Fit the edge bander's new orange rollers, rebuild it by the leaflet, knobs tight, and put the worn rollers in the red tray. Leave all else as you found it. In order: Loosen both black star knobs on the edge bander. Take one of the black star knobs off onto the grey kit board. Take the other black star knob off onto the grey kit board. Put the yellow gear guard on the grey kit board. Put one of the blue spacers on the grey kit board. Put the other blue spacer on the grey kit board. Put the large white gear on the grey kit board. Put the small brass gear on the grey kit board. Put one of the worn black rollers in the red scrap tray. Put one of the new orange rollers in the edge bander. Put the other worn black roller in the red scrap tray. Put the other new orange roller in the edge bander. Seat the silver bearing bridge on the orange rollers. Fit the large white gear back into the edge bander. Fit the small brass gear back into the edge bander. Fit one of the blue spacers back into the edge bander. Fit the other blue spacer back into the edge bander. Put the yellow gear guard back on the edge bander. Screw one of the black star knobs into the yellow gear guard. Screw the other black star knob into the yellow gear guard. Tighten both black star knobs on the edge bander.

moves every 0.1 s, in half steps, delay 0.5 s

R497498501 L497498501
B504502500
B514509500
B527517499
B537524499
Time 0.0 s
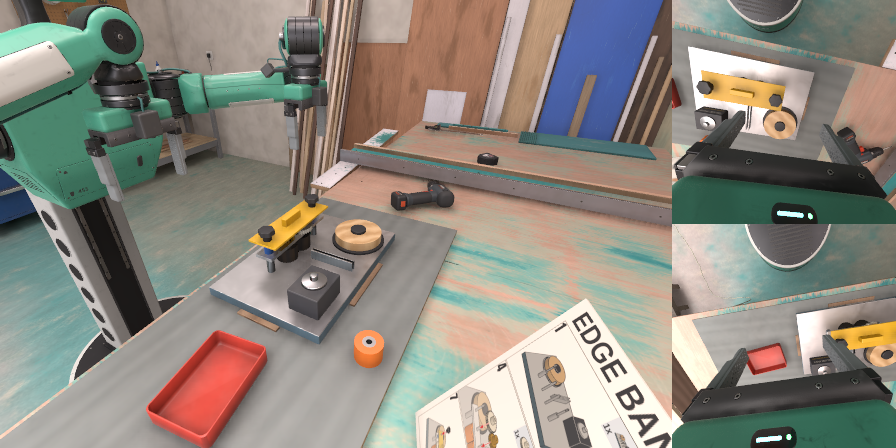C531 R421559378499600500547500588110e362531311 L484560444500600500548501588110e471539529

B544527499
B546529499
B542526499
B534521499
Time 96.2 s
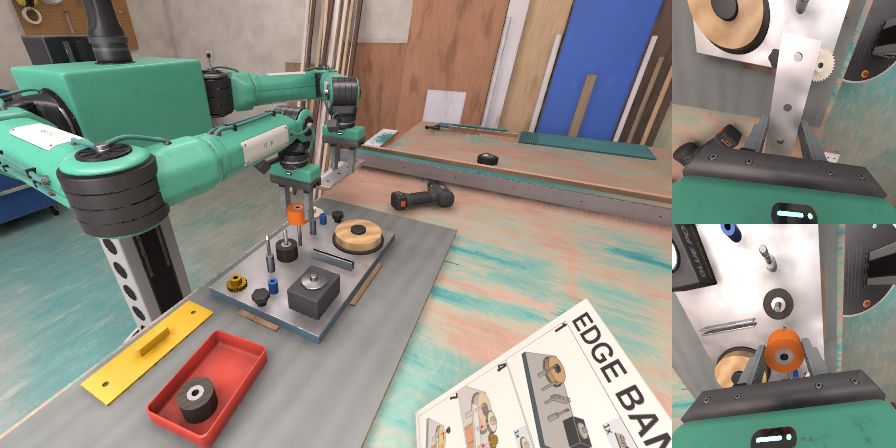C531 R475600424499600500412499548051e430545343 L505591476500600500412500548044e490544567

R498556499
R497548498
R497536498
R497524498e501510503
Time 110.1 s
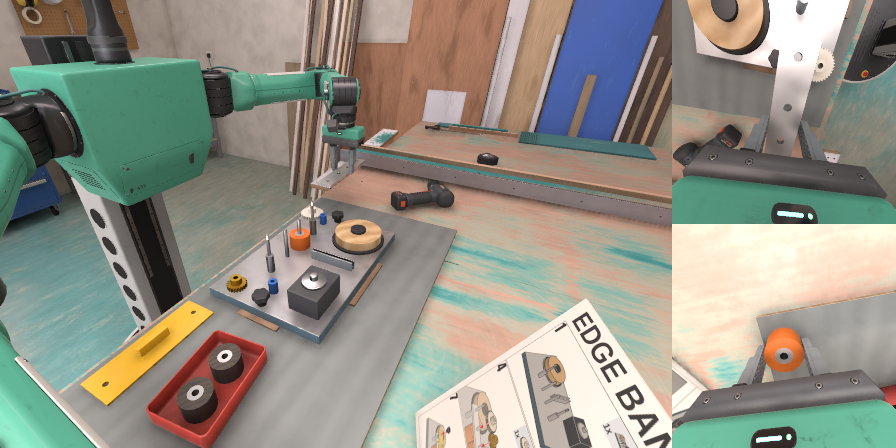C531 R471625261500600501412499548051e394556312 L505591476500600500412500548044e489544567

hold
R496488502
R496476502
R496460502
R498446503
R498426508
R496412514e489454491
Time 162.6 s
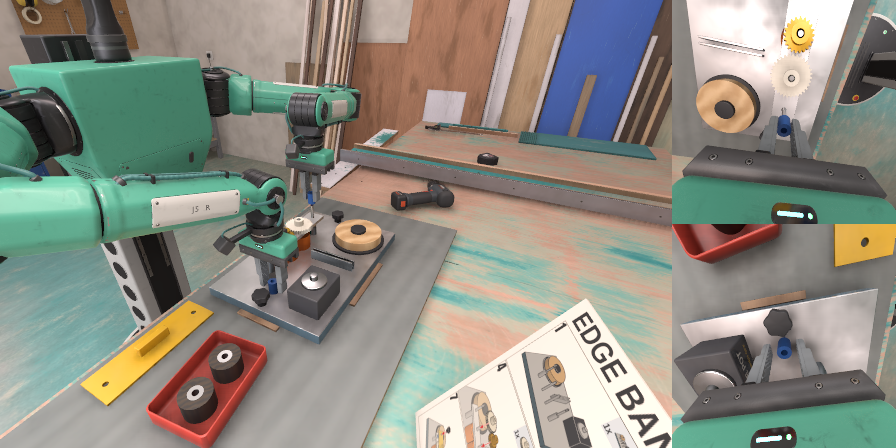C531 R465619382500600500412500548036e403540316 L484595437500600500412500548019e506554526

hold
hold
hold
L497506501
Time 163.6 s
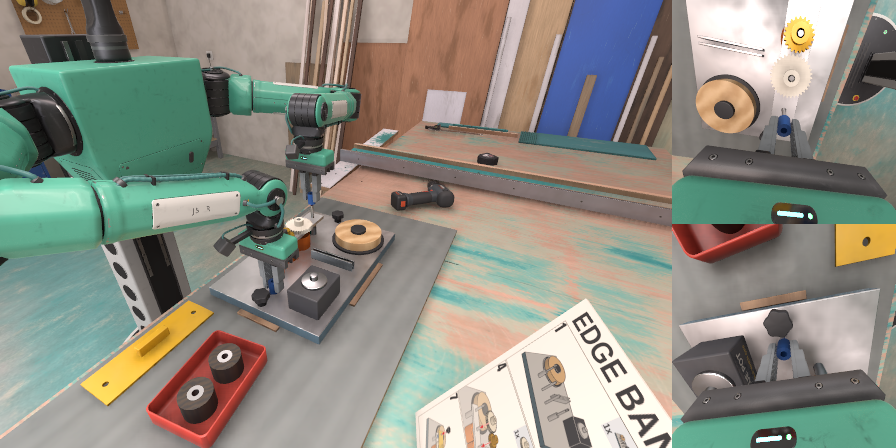C531 R465619381500600500412500548019e403540316 L484596437500600500412500548019e506554526

hold
L497510501
L499522502
L499524502
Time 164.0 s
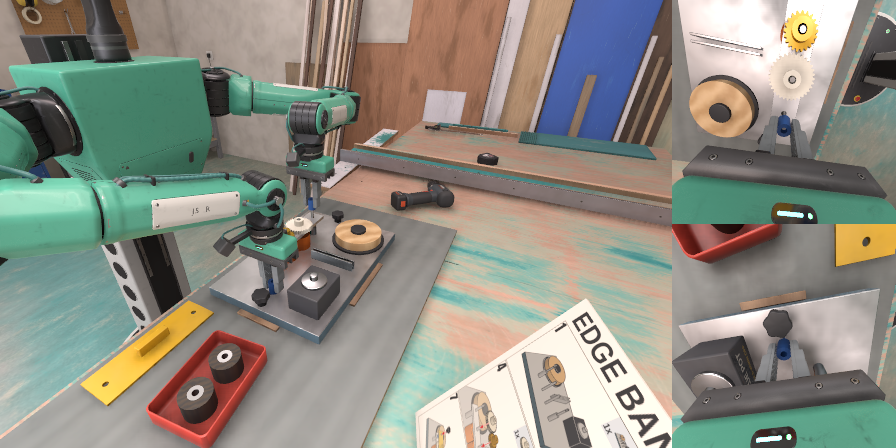C531 R465619382500600500412500548019e403540316 L484600437500600500412500548019e505556526

L497518501
L497512501
L498506499
L498502499
L498502499499500502516
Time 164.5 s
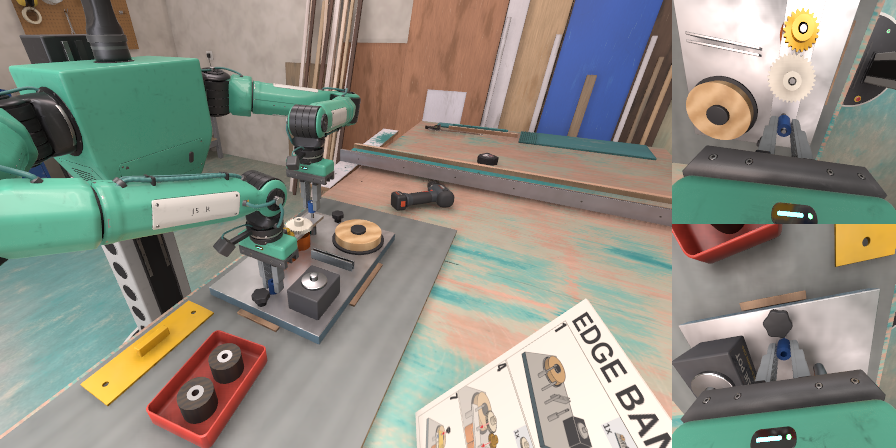C531 R465619382500600500412500548019e403540316 L484603437500600500412500548019e505558527

hold
hold
hold
hold
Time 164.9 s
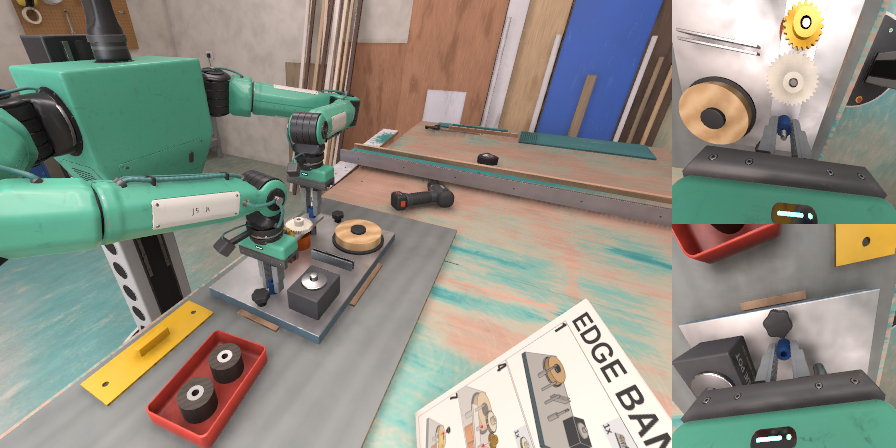C531 R465619382500600500412500548019e403540316 L484605437500600500412500548019e505559527

hold
R499488502 L499492502
R499478502 L499484502
R497464501 L497474501
R497454501 L497468501
R496438502 L497458501
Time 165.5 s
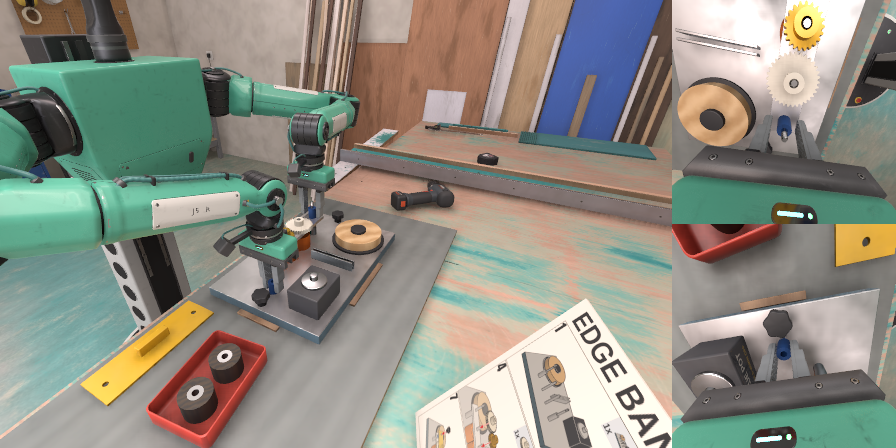C531 R465619382500600500412500548019e403540316 L484606437499600500412499548035e505559527

R497426505e496462500 L499454502501494498517
R496416511e500456504 L503460506501464498500
R493414519e504454509 L509474512500430500500
R490422538e511460513 L520484521500412500500
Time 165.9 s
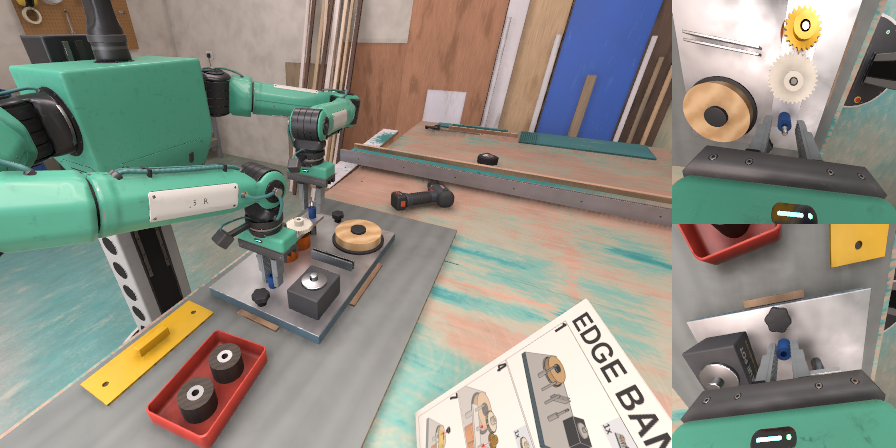C531 R465613382500600500412500548019e402537316 L484601437499600500412499548035e505557527

R487436555e519466518 L528488528500408500500
R484466563e530480524 L530492531500408500500
R484494560 L531496534500410500500
R487512543 L532500532500410500500
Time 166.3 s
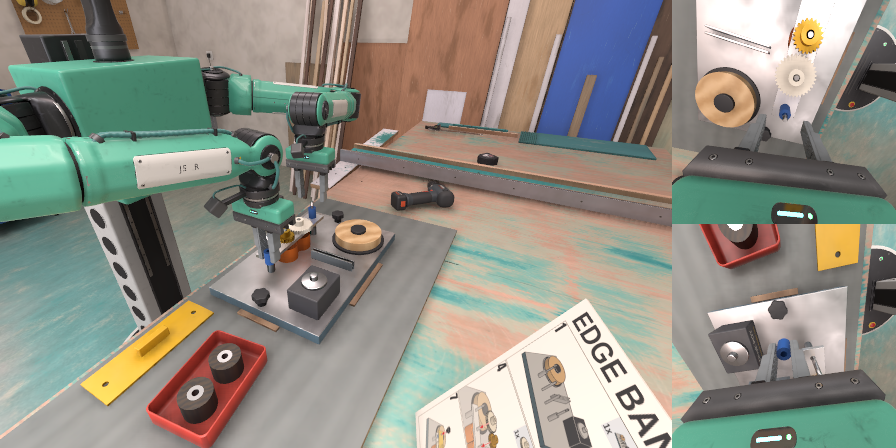C531 R464597384500600500412500548019e401528316 L485594439499600500403499525052e505553528

R491516527 L530504531500408500500
R496516511 L528512528502410501500
R496516502 L526520527503410499500
R498510499 L521528524501408498500e490504524
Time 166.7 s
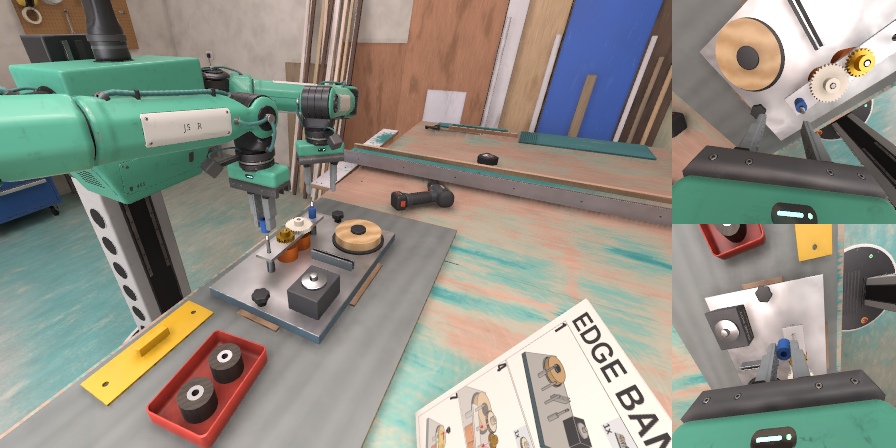C531 R462589395500600500412500548019e406523321 L492592445499600500408499460052e504553535

R498504499 L515534518501408498500
R497500501 L511538513500410500500
L507542508500410500500
L504538505500408500500
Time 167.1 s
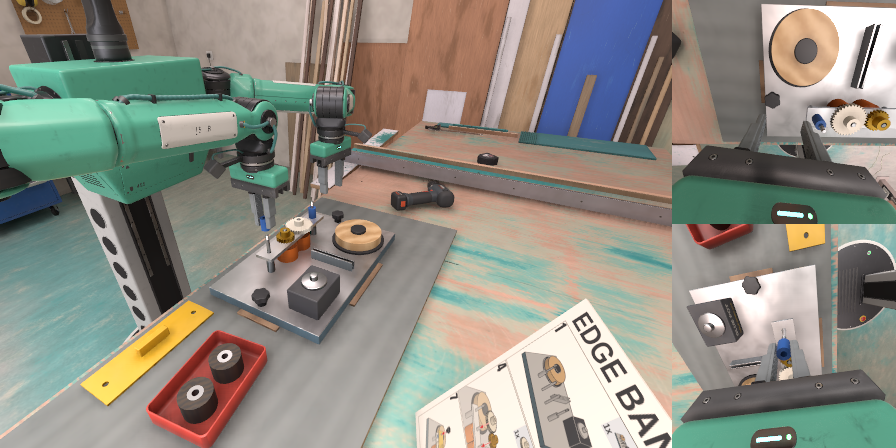C531 R461592399500600500412500548019e409525322 L498595451499600500452499412052e501554542

L501532503500414500500
L499522502500442500500
L497516501500472500500
L497512501
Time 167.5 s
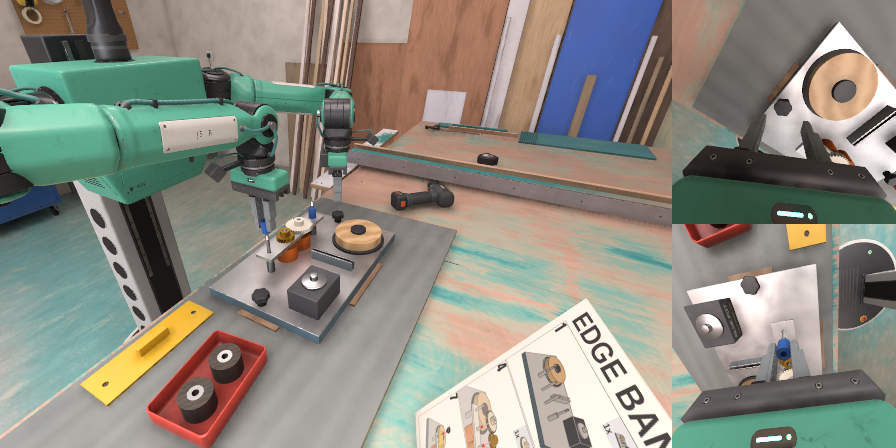C531 R461593399500600500412500548019e409525322 L501603454499600500517500401052e499557546

L498512499
L498506499
L497502498
L496500500
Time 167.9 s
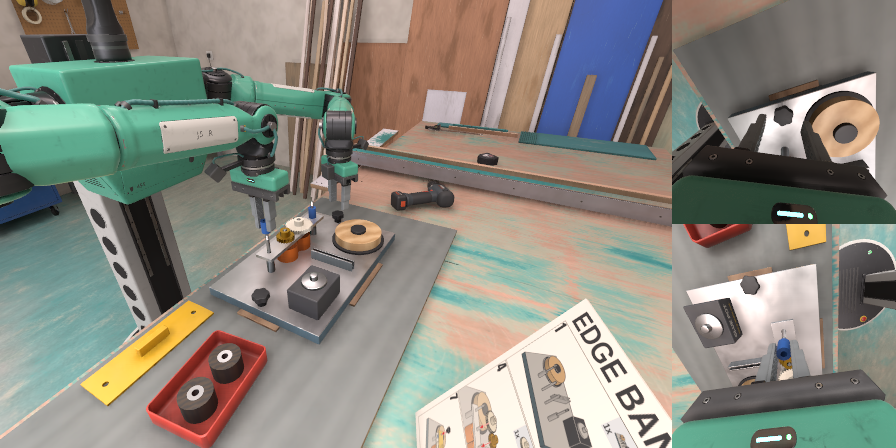C531 R461593399500600500412500548019e409525322 L502609455499600499557500418052e498560547

hold
hold
hold
R498502499 L497504501
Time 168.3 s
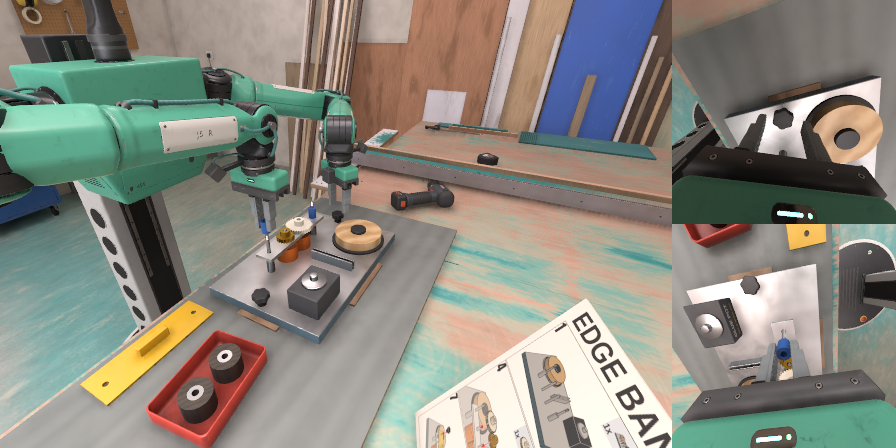C531 R461593399500600500412500548019e409525322 L502611455499600499557500418052e498561547

R498504499 L496512500
R498506499 L496522500
R498508499 L498528499
R497510501 L498524499
R497508501 L498514499
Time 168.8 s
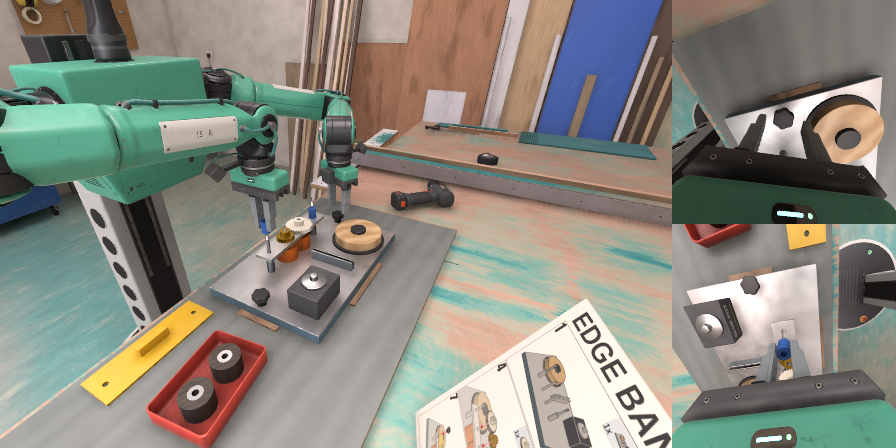C531 R461593399500600500412500548019e409525322 L502611455499600499557500418052e498561547

R496504500 L497506501
L497502501
hold
L498498499
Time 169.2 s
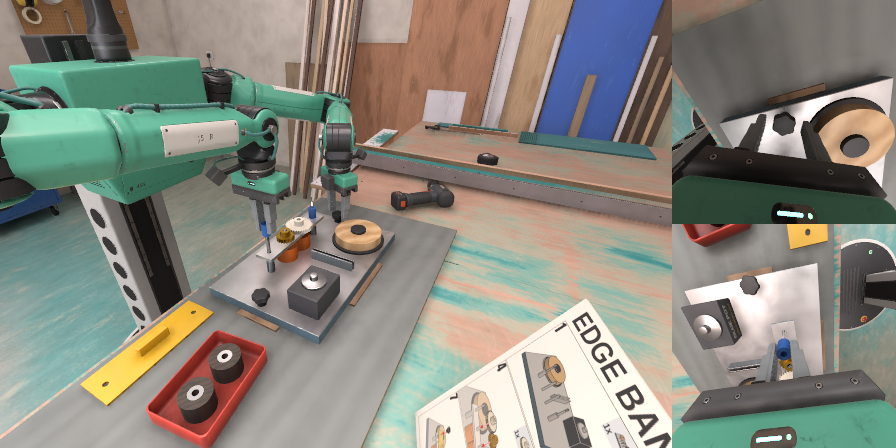C531 R461595399500600500412500548019e409527322 L502617455499600500557500418052e498564547

L498498499501500498460
L498498499501500498460
L498498499500500500460
L497498501500500500490
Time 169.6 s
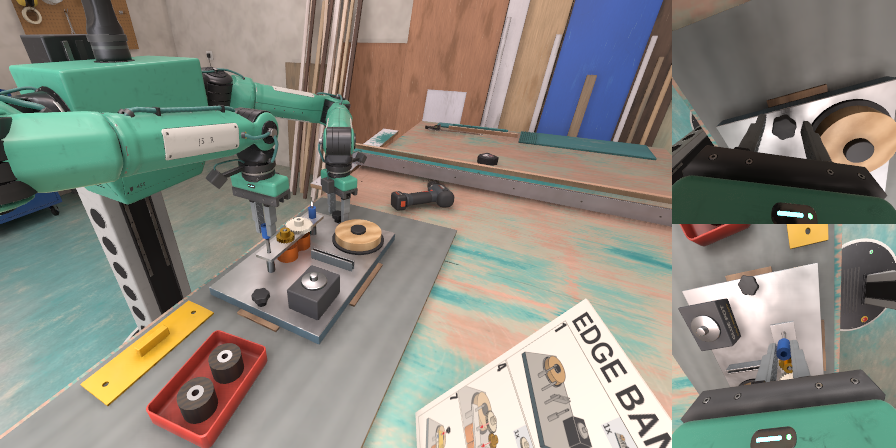C531 R461596399500600500412500548019e409527322 L502618455499600500557500418052e498564547

L497498501500500500490
L497498501500500500490
hold
hold
hold
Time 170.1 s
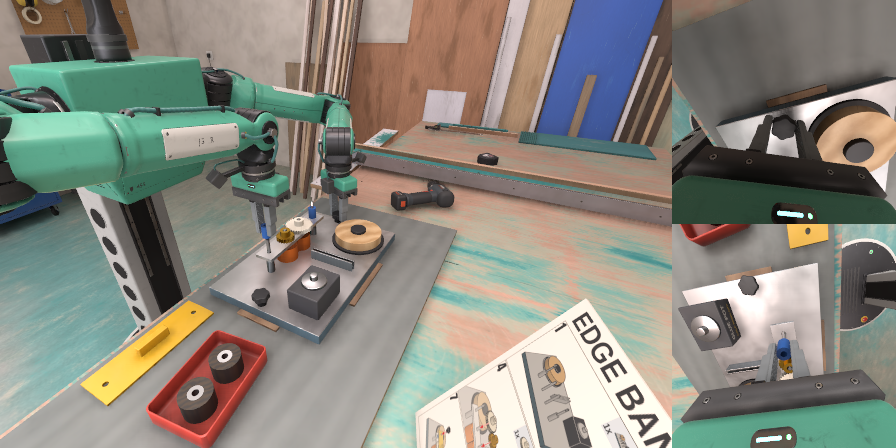C531 R461596399500600500412500548019e409527322 L502618455500600500557500418034e498564547

hold
R498506499
R498514499
R498520499
R498520499
R498512499
R497504501
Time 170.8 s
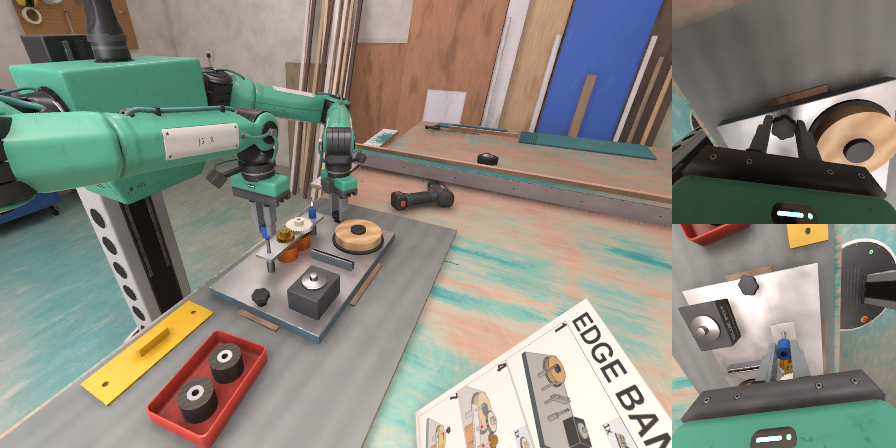C531 R461596399500600500412500548019e409527322 L502618455499600500557500418034e498564547

hold
hold
R498510499e502502501
R498522499e503506502
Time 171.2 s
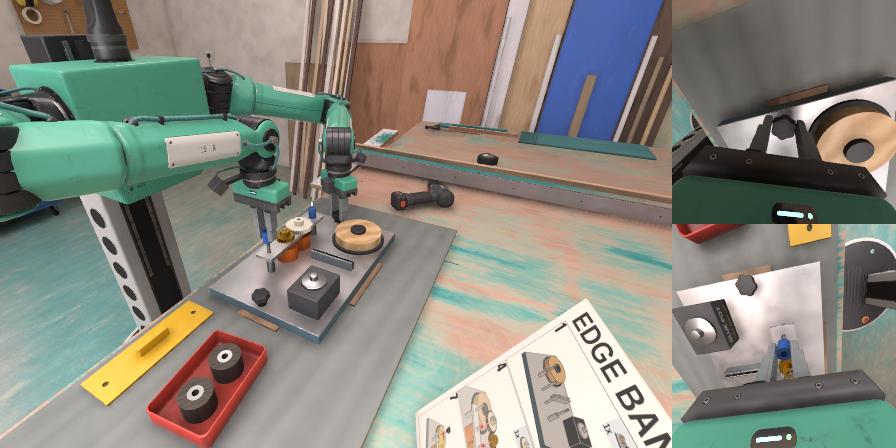C531 R461600399500600500412500548019e410530322 L502618455499600500557500418034e498564547

R498524499 Le503494495
R498518499
R498512499
R498508499
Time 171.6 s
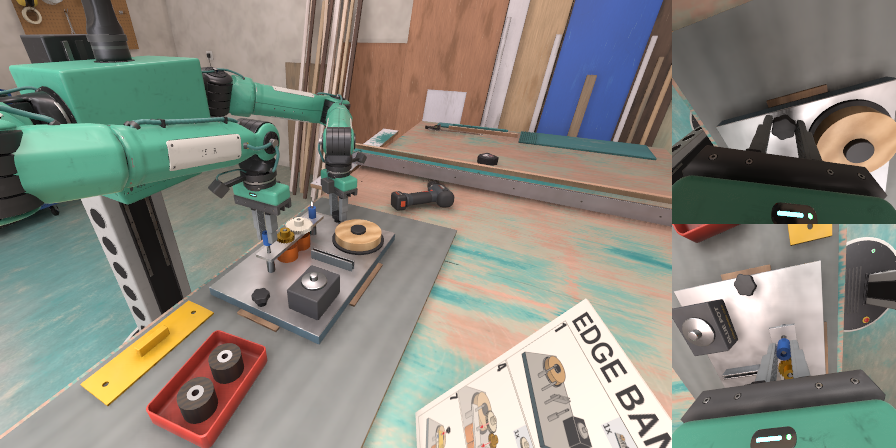C531 R461601399500600500412500548019e410530322 L502618455499600500557500418034e498564547

R498504499
R498502499500500500516
hold
hold
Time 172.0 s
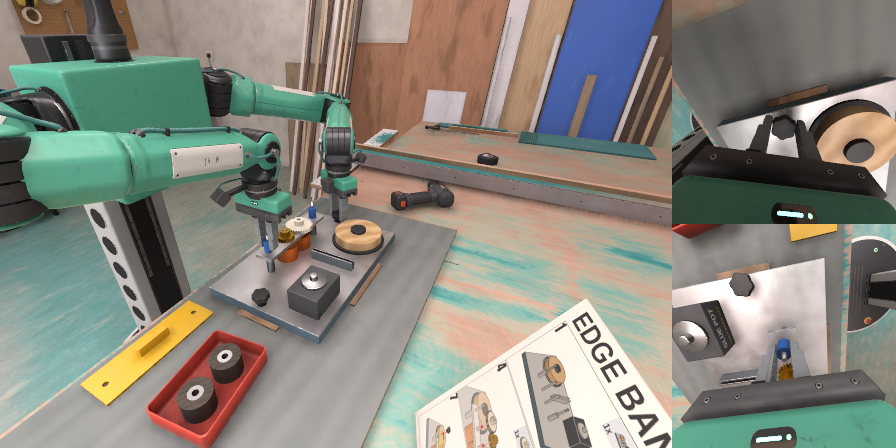C531 R461606399500600500412500548019e410531323 L502618455499600500557500418034e498563547

hold
hold
hold
R497492501
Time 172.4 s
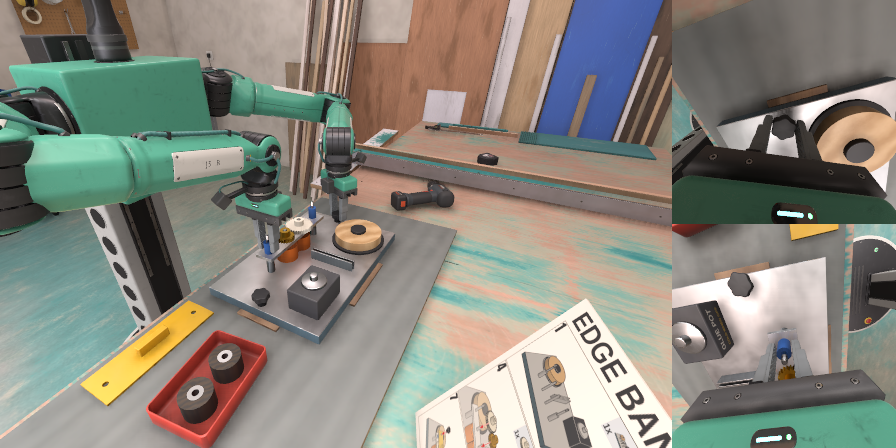C531 R461607399500600500412499548035e411532323 L502618455499600500557500418034e498563547

R497484501
R498474499
R497468498
R497458501
R494452499500500500495
R481458485
R463472467
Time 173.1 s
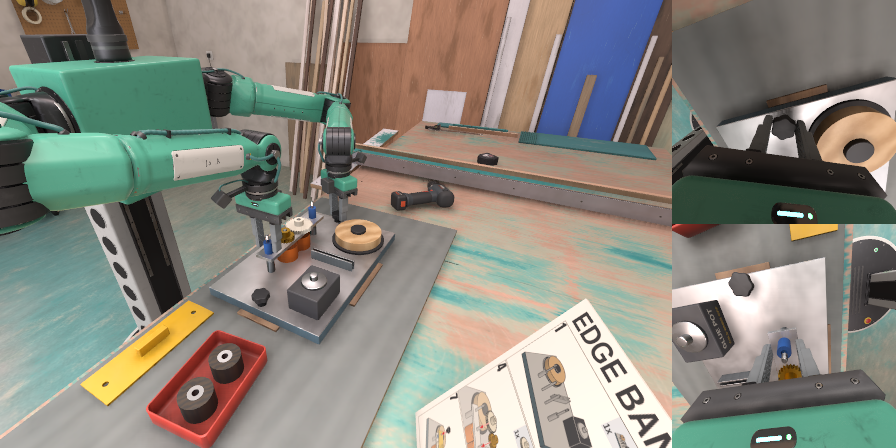C531 R461605399500600500412500548035e410531323 L502618455499600500557500418034e498563547

R445484447e436492456 L497498498
R431490435e417496447
R426494429e405502445
R426498429e400506449
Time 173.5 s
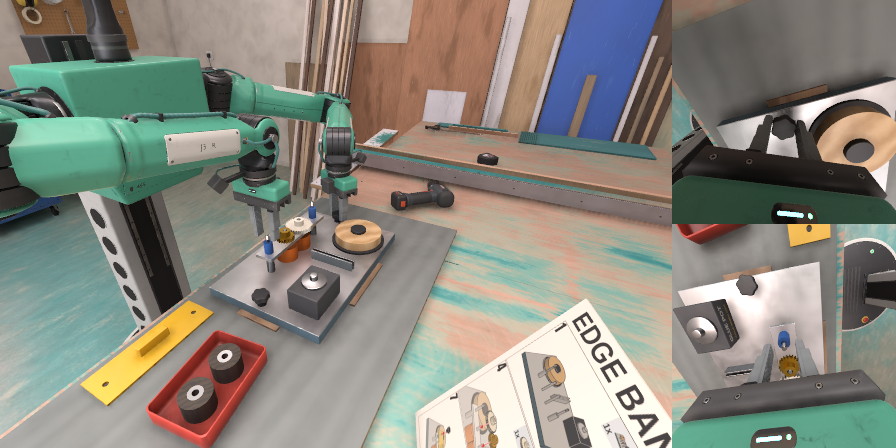C531 R460596398500600500412500548030e408526321 L502618455499600500557500418034e498563547

R426498429e398508457
R426500429e390512459
R426502429e389514468
R426508429e387516476
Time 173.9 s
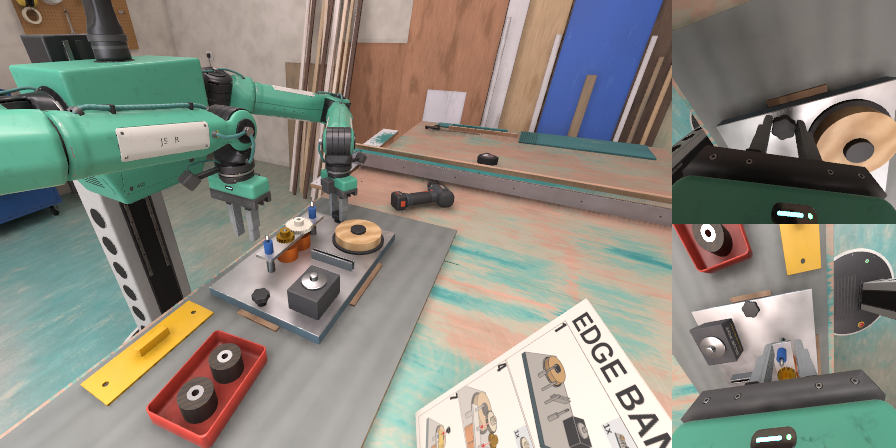C531 R449593387500600500412500548030e391526311 L502618455499600500557500418034e498563547

R429520431
R431534435
R440554444
R452570456
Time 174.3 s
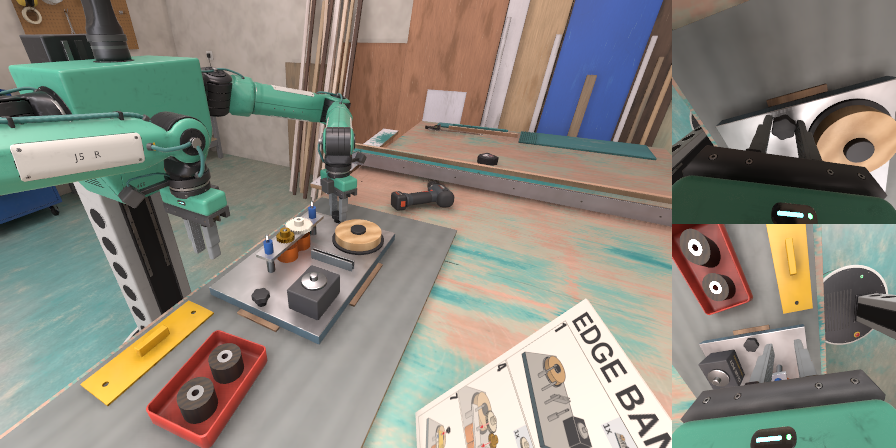C531 R434593372500600500412500548030e368528303 L501618455499600500557500418034e498563547

R469574470
R482568483
R492552493e503510499
R496536500e509506501
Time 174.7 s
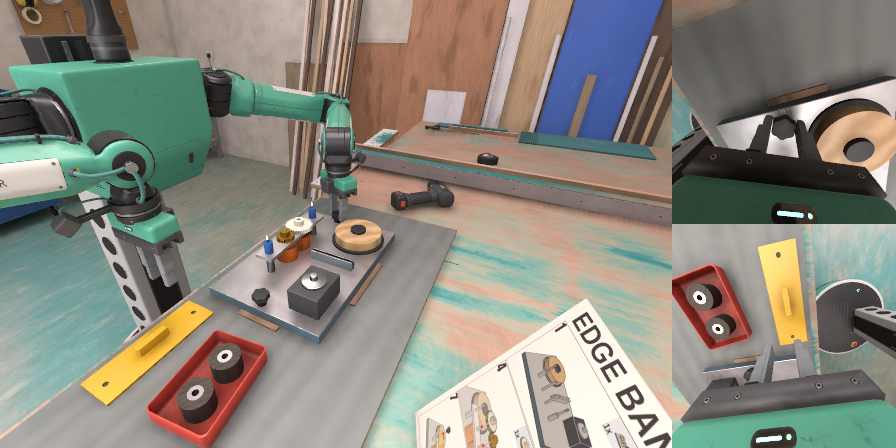C531 R418600357500600500412500548030e345534300 L501618454499600500557500418034e498563547

R499524502
R499516502
R500506500
hold
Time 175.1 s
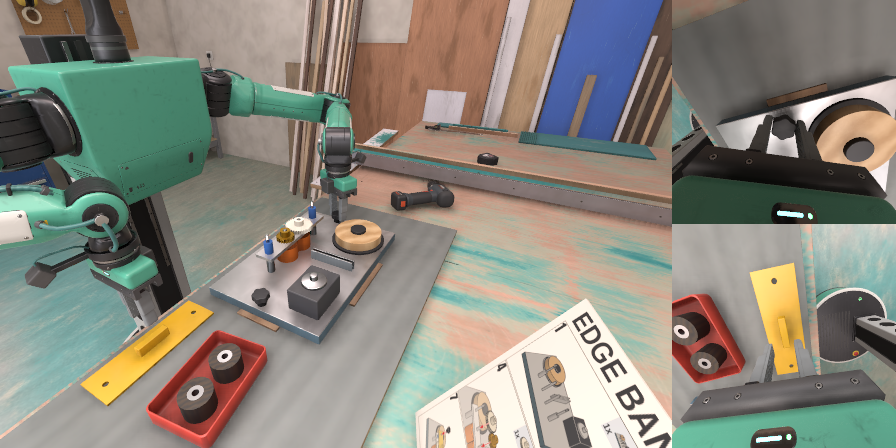C531 R414614352499600500412499548030e339540300 L501618454499600500557500418034e498563547

R499500502
hold
hold
hold
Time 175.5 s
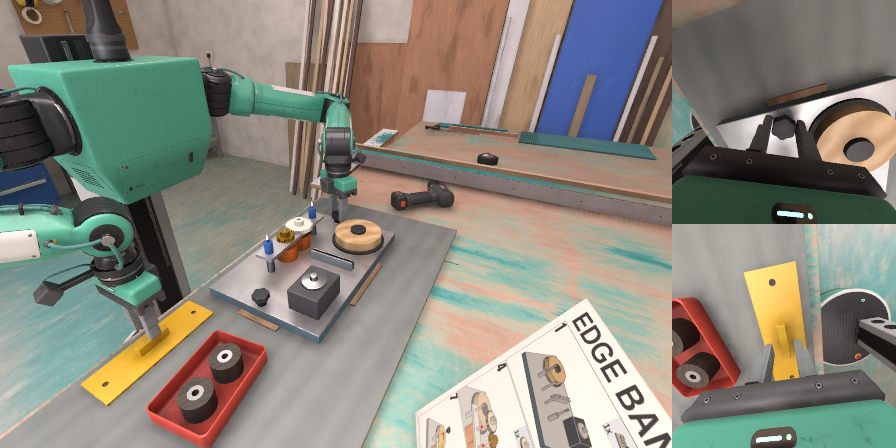C531 R414618352500600500412499548030e340541300 L501618454499600500557500418034e498563547

R498506499
R497514498500498500500
R497522498
R497526501
R499524502
R499514502
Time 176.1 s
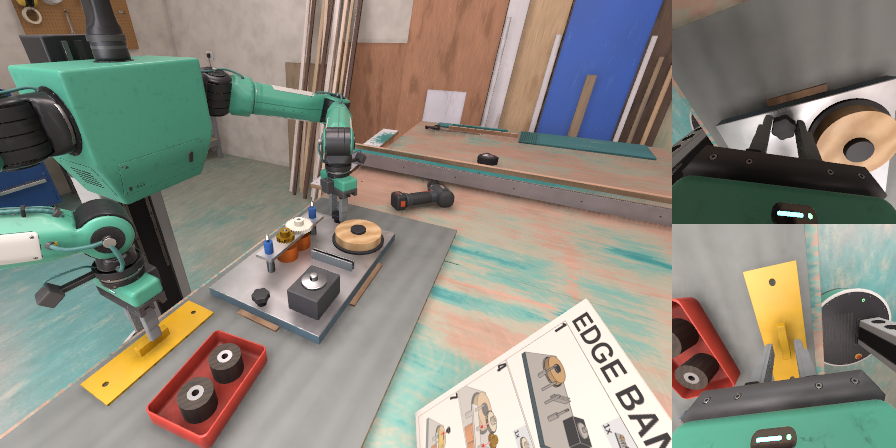C531 R414619352500600500412500548030e340541300 L501618454499600500557500418034e498563547

R499506502
hold
hold
R499500502500500500470
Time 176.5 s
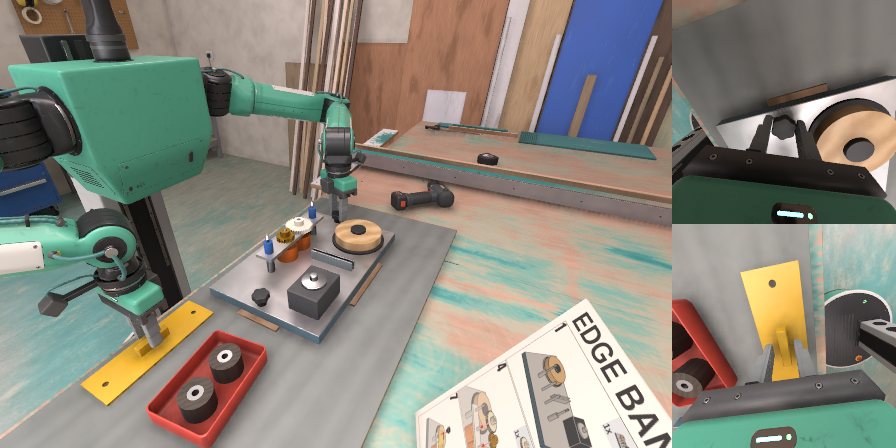C531 R413624352499600500412499547030e341543300 L501618454499600500557500418034e498563547

hold
hold
hold
hold
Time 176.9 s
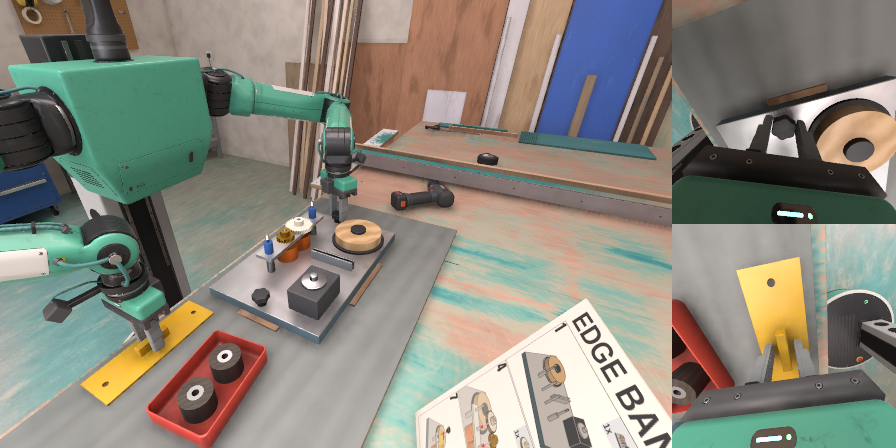C531 R413625352500600500412499547030e341543300 L501618454499600500557500418034e498563547

hold
R497490501
R497478501
R499460502
R499444502
R502424504
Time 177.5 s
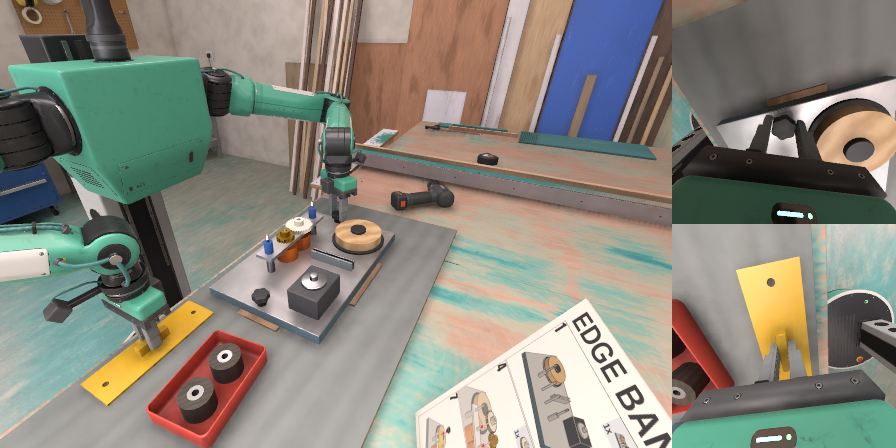C531 R414626352500600500412499547013e341543300 L501618454499600500557500418034e498563547

R504408509e502464501
R516398521
R528398535
R543416553
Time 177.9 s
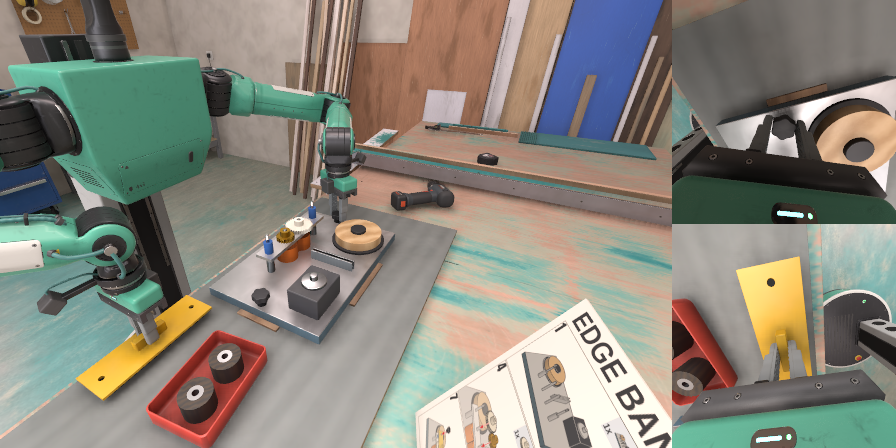C531 R413618352500600500412499547013e339541300 L501618454499600500557500418034e498563547

R558432568e605458506
R567456580e625460515
R574474584e630466522
R574486587e633474533
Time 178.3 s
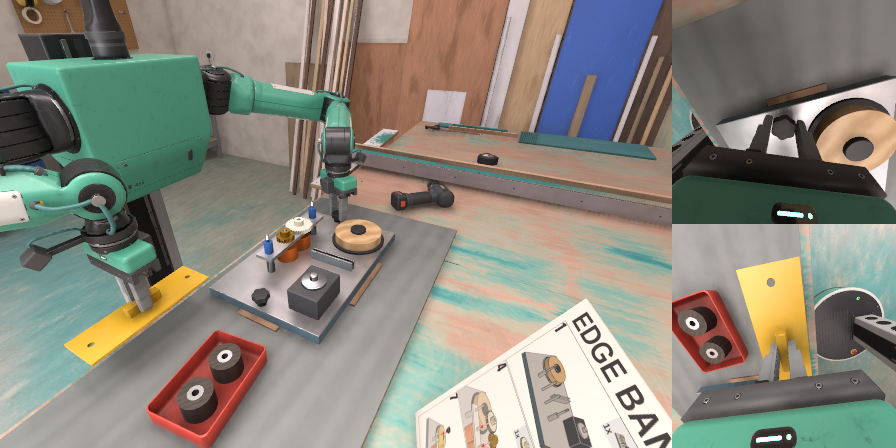C531 R417599355500600500412500547013e343534300 L501618454500600500557500418034e498562547

R574494587501502498500e628482542
R573498589e621490547
R574498587e616490556
R574498587e610494561
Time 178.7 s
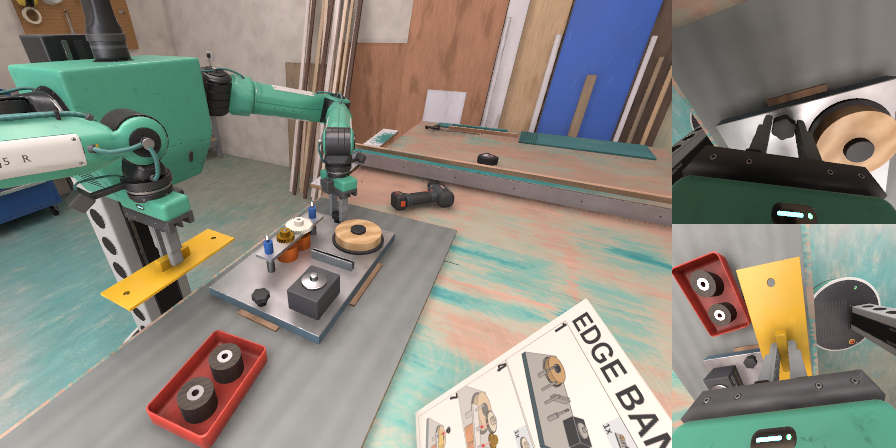C531 R430589371499600500412499547013e367525303 L501618454499600500557500418034e498563547

R574498587e604498567
R574500587e596500570
R572502583e586502571
R564504574e574506568
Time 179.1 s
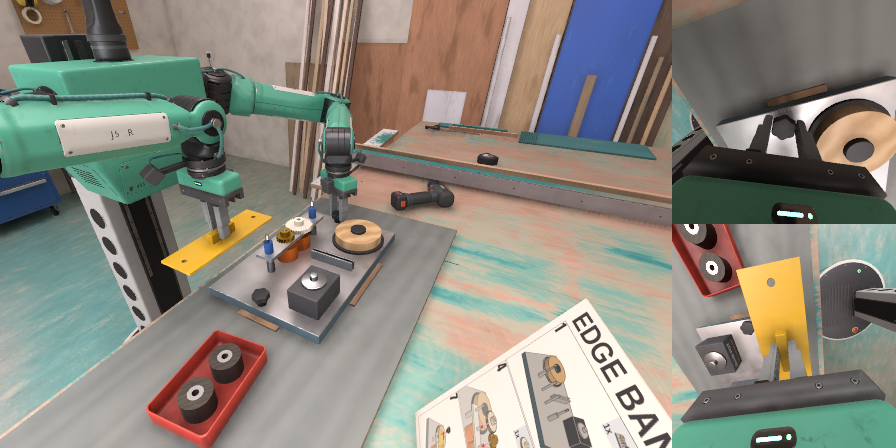C531 R446588389499600500412499548013e393522313 L501618455499600500557500418034e498563547

R553506561e557510556
R538510543e540512542
R524512526e526512527
R510514510e514514512
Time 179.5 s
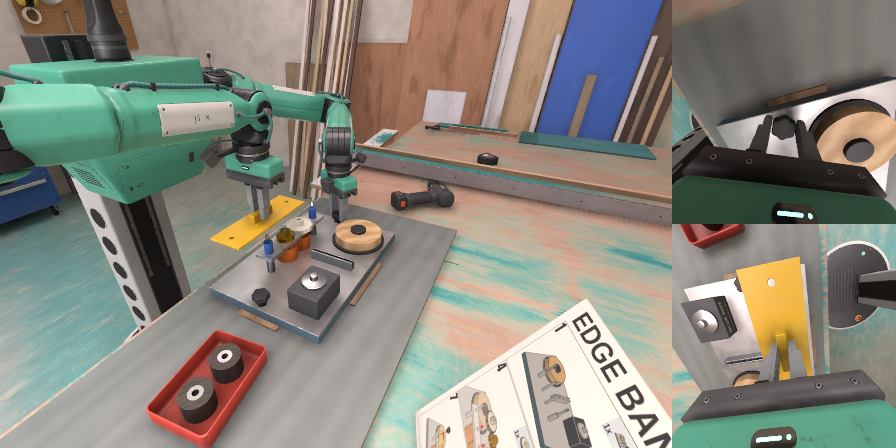C531 R462589407499600500412499548013e414521328 L502618455499600500557500418034e498563547

R502512504e508510507
R498510499
R498504499
R497500498
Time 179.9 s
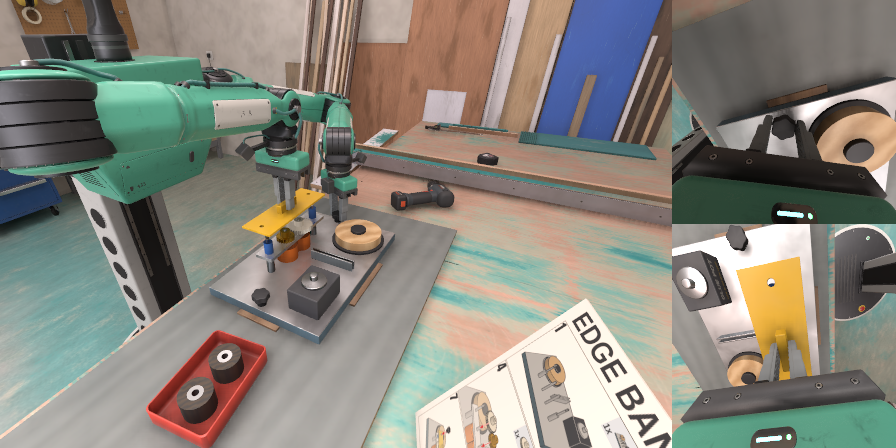C531 R471591417499600500412499548013e424523338 L502618455499600500557500418034e498563547

hold
hold
hold
hold
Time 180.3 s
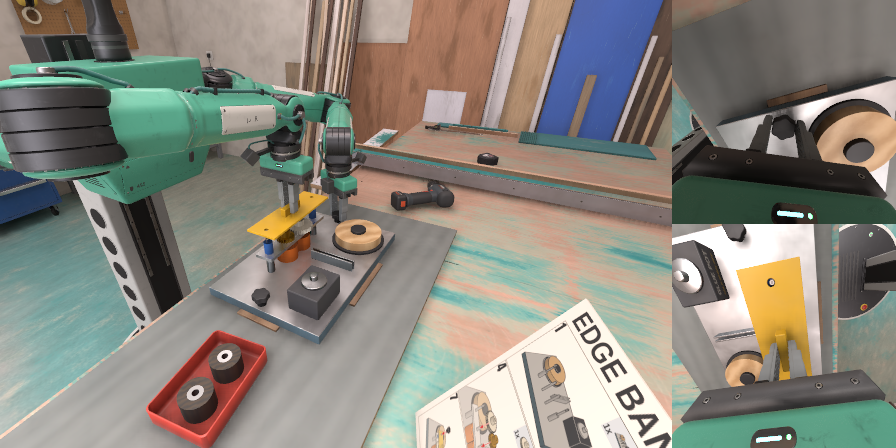C531 R471593418499600500412499548013e425524338 L502618455499600500557500418034e498563547

hold
hold
hold
R497498498
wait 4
R497500501
R497504501
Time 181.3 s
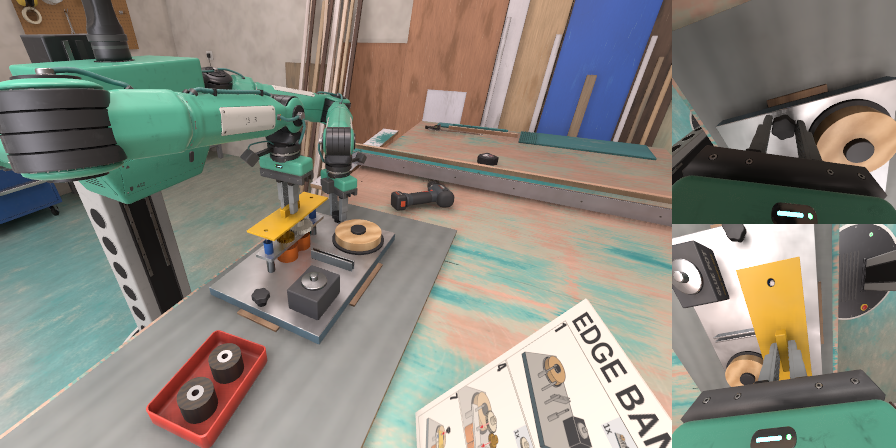C531 R471593418499600500412499548013e424524338 L502618455499600500557500418034e498563547

R498508499
R498508499
R497508498
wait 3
R497502501
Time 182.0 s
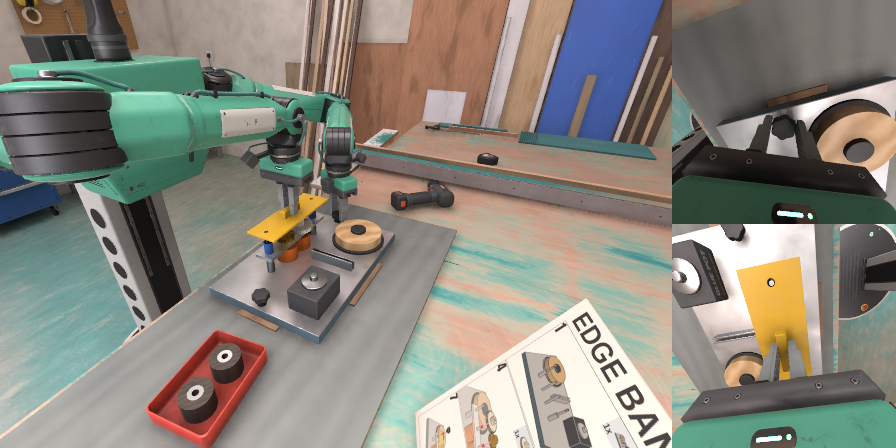C531 R471595418499600500412499548013e425525338 L502618455499600500557500418034e498563547

R497506501
R497510501
R497512498
R497508498
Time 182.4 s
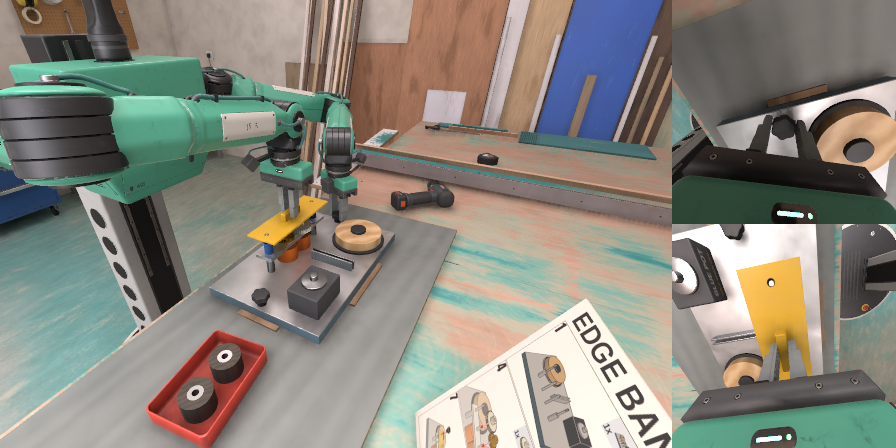C531 R471596418500600500412499548013e425526338 L502618455499600500557500418034e498563547

hold
hold
R498498499
R498500499
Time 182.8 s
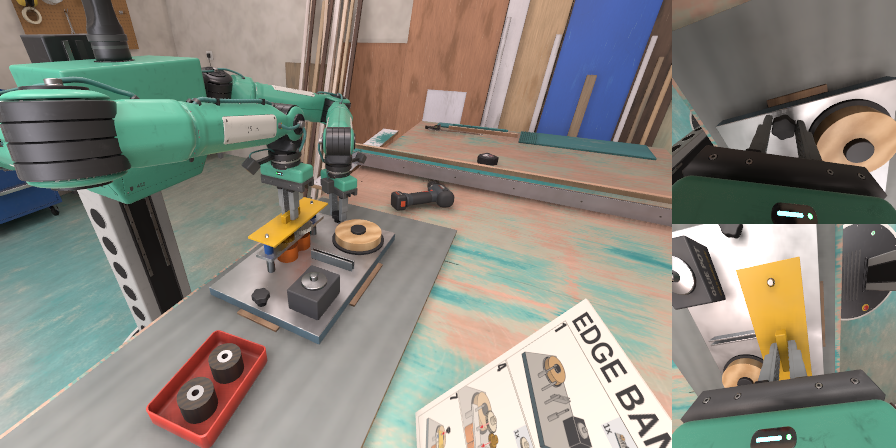C531 R471598418499600500412499548013e425527338 L502618455499600500557500418034e498563547

hold
R497502501500500500516
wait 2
R497498498
hold
